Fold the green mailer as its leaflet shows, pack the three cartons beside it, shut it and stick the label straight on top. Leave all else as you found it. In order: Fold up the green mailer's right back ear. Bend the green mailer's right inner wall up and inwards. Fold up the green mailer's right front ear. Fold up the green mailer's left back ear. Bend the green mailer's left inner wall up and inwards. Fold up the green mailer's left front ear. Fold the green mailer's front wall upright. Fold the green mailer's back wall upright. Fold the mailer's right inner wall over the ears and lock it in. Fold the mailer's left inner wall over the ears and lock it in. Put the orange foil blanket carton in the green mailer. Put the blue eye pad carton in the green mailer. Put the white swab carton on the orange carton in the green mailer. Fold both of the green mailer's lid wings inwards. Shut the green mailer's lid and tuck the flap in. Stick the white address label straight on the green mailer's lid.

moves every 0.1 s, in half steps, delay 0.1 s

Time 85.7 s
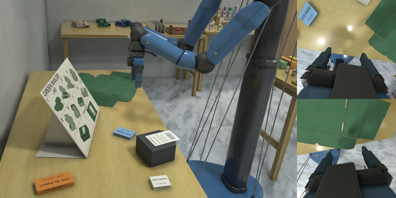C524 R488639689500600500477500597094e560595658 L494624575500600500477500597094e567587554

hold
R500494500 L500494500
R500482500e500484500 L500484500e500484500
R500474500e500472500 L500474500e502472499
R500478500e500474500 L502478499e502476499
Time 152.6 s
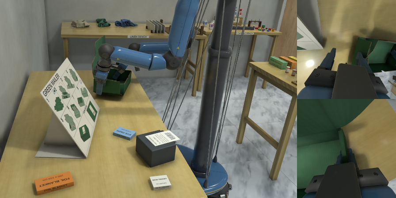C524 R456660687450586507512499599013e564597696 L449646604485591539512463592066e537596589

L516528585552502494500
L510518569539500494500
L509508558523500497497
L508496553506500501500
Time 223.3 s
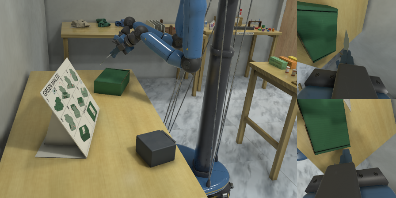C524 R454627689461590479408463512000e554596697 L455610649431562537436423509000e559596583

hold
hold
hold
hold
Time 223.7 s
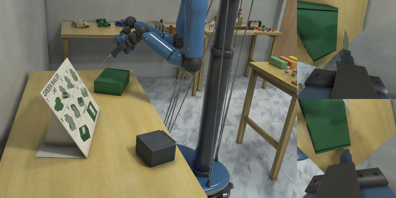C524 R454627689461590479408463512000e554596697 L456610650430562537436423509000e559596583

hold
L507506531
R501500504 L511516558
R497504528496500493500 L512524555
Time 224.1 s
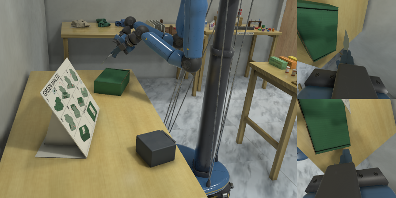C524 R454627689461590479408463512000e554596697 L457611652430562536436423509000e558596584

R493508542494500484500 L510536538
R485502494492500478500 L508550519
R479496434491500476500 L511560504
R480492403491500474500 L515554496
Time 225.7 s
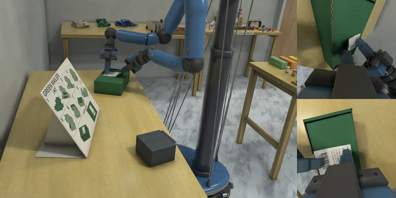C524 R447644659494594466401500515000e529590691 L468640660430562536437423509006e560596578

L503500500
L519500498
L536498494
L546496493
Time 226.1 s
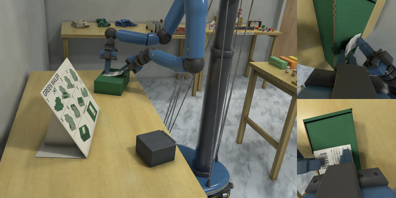C524 R447644659494594466401499515000e529590691 L470640660430562537437423509013e561595577

R501504502 L551490492499500498537
R501492502 L537474485499500493500
R506478501 L520458474498500488500
R532482497 L508460447497500484500
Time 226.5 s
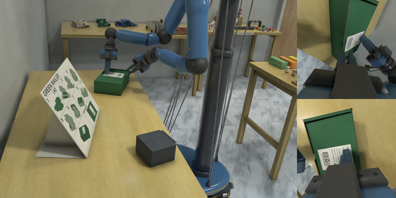C524 R447643659495594466401500515000e530590691 L480636656433564536434426509013e565593569

R559498493 L502470423496500480500
R548514492 L499478413496500480500
R522524495 L497484414496500480500
R506518501 L495490431497500484500
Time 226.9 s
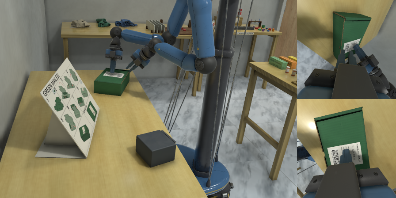C524 R456643658494594466401499515000e538593692 L480630639443575534424436512013e577591570

R498506501 L493492451498500488500
R498492501 L495496475
R506478501 L496500493
R533480496
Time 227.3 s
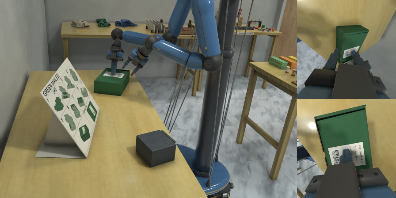C524 R457644658495594466401500515000e539593692 L480628631449579534419442512050e580591574

R558498491
R547516495
R522524498
R506518498 L500500500
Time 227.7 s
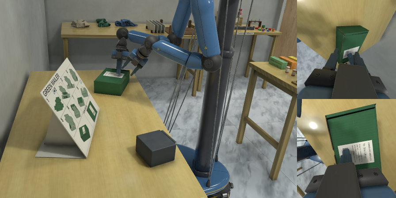C524 R465643657494594466401499515000e547595693 L479628630448579534419442512050e580591574

R499504498
R499482498
R498456501500500500540
R499438511501500504540
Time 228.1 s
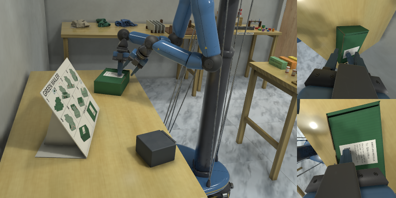C524 R466643657495594466401500515000e547595693 L479628631449579534419442512050e580591574

R502434527505500509540
R505450560507500512540
R508470592509500514540
R509488609510500515539
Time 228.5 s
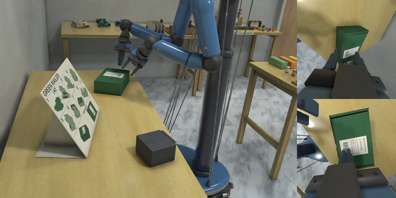C524 R466630664488594469401493515010e549596694 L480628630448579534419442512050e580591574

R509496609510500515500
R508498589507502512500
R505500563506502508500
R502502534505500503500
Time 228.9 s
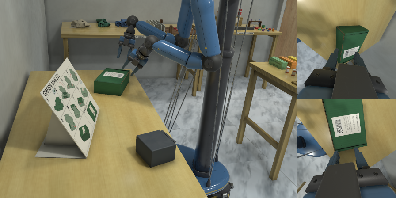C524 R469628686478594475403481515049e558597696 L480628631448579534419442512050e580591574

hold
R500500500501500502500
hold
hold
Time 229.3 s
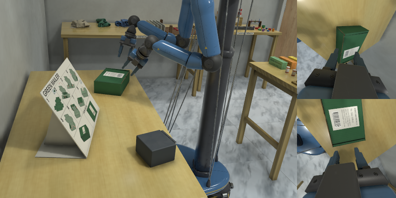C524 R469628690476594477403479514049e559597696 L479628630449579534419442512050e580591574

hold
hold
hold
hold
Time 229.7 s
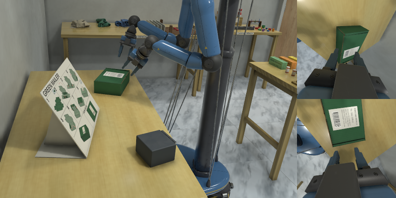C524 R469628690476594477403479514049e559597696 L480628630448579534419442512050e580591574

hold
hold
hold
hold
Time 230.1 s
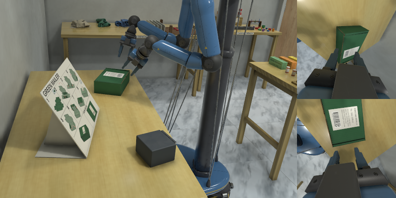C524 R469628690476594477403479514049e559597696 L479628630448579534419442512050e580591574

hold
hold
hold
hold
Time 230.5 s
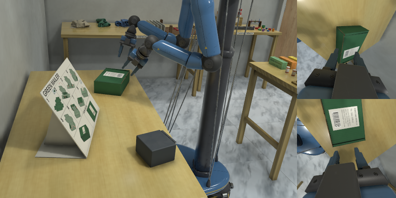C524 R469628690476594477403479514049e559597696 L479628630448579534419442512050e580591574

done
